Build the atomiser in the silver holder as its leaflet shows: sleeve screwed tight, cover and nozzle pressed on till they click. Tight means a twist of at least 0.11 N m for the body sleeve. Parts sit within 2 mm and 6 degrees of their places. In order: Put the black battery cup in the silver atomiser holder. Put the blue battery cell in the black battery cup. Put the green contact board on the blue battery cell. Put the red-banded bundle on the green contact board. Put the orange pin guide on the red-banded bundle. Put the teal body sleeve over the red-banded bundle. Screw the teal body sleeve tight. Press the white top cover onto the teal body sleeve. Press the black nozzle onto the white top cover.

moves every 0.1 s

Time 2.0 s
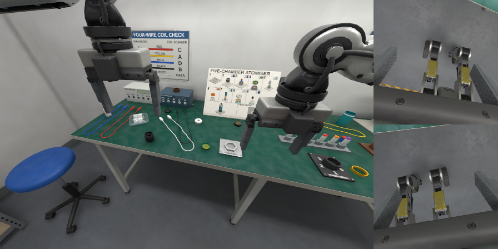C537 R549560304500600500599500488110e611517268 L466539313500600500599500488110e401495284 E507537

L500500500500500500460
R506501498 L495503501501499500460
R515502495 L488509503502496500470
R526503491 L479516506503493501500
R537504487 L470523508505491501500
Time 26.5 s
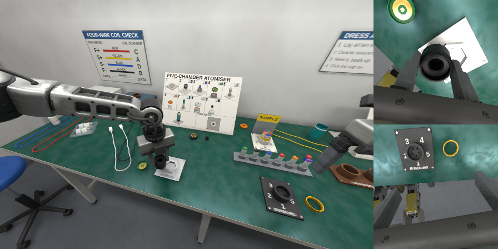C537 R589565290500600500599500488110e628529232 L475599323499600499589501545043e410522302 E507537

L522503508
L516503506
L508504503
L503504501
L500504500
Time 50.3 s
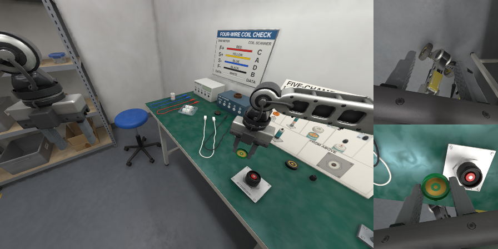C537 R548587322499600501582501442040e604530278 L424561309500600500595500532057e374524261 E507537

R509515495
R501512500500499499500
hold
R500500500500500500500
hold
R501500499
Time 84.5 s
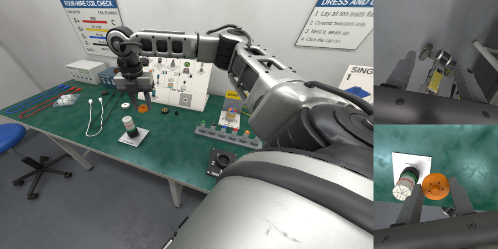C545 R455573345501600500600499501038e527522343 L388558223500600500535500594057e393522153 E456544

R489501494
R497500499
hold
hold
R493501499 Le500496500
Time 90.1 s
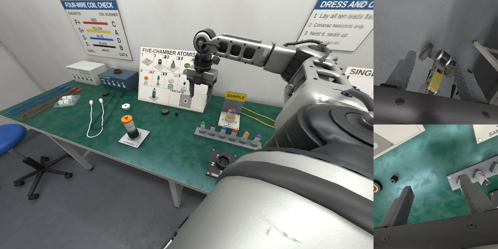C545 R512576369499600500586501449069e575529333 L388560223500600500535500594057e393522153 E456544

hold
hold
B500500495
B500500482
R501500500 B500500464
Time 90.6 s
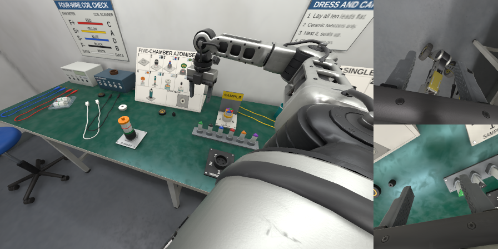C545 R512576369499600500585501448069e573529334 L388560223500600500535500594057e394522152 E456544

L500500501 B500500449
R502500500 B500500443
L500500501 B500500446
B500500457
R499500500 B500500473
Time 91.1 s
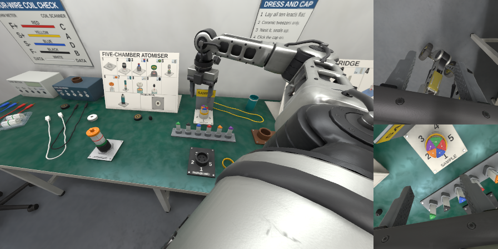C545 R513576369499600500585501448069e574529333 L387560223500600500535500594057e394522152 E456544

L500500499
R498500500 L500500498
hold
hold
hold
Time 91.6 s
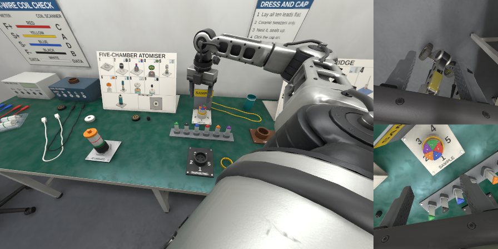C545 R512576369499600500585501448069e575529333 L388560223500600500535500594057e393522153 E456544

R510501499
R521502498
R534504498
R543505498
R548505498
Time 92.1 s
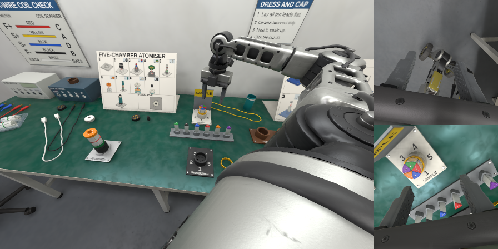C545 R529578368499600500585501448069e585530326 L387560223500600500535500594057e393522153 E456544

R550506498
R550506501
R548506505
R546506511
R544506516
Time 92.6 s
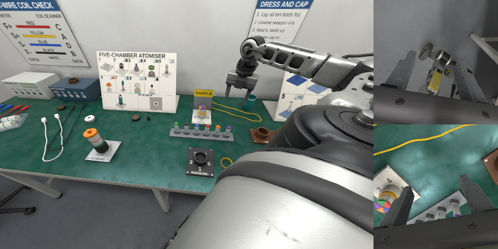C545 R556582371499600500585501448069e597531313 L387560223500600500535500594057e393522153 E456544

R542505521e502502497
R540505525500500499500e498502503
R539506530e493500510
R537506533e488499516
R535506534
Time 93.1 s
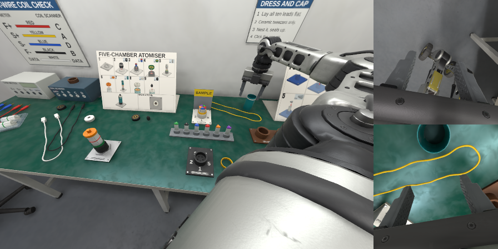C545 R577584387499600500585500448069e594531316 L387559223500600500535500594057e393522153 E456544

R532505532
R525504525
R516503517
R508501509
hold
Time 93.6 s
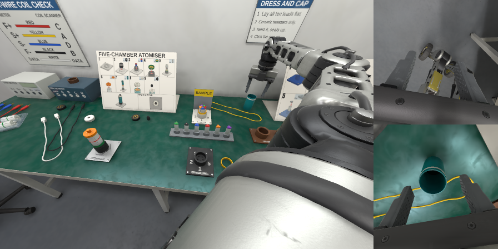C545 R588586397500600500586500448069e586531325 L388559223500600500535500594057e393522153 E456544

hold
hold
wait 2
R499501500
R499501501
hold
